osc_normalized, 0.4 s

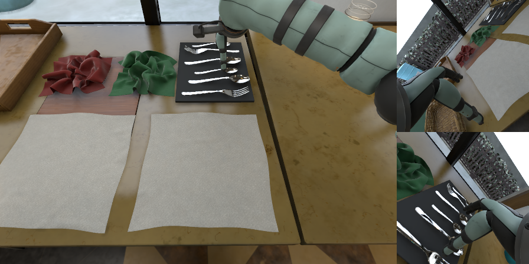R 728 -61 100, 1 -3 -100, 100 4 1, 81, tips 13 -10 103, 18 89 104, 3 90 105. L 345 442 186, 0 0 -100, -100 0 0, 81, tips 13 10 103, 18 -89 104, 3 -89 105. Base. Head 0 35. Camera 259 2 422, 56 0 -83, 0 -100 0

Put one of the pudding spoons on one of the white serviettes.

[-0.005, 0.023, 0.000, 0.038, 0.016, -0.042, -1.00, 0.000, 0.000, 0.000, 0.000, 0.000, 0.000, 0.000, 0.000, 0.000, 0.000, 0.000, 0.000, 0.000, 0.000, 0.000, -1.00, 0.000, 0.000, 0.000, 0.000, 0.000, 0.000, 0.000, 0.000, 0.000, 0.000, 0.000, 0.000, 0.000, 0.000]
